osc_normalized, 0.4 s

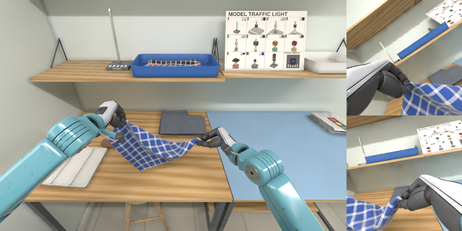R 552 -98 1038, 37 73 -57, 93 -32 20, 0, tips 13 40 125, 20 50 125, 3 48 125. L 586 183 1104, 54 -15 -82, -84 -9 -54, 0, tips 15 -41 123, 21 -54 125, 4 -56 124. Base. Head 0 34. Camera 139 0 1433, 83 0 -56, 0 -100 0

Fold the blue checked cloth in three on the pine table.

[0.055, 0.035, 0.214, -0.201, -0.085, 0.046, 1.00, 0.000, 0.000, 0.000, 0.000, 0.000, 0.000, 0.000, 0.000, 0.000, 0.002, 0.027, -0.083, -0.129, 0.047, -0.073, 1.00, 0.000, 0.000, 0.000, 0.000, 0.000, 0.000, 0.000, 0.000, 0.000, 0.000, 0.000, 0.000, 0.000, 0.000]
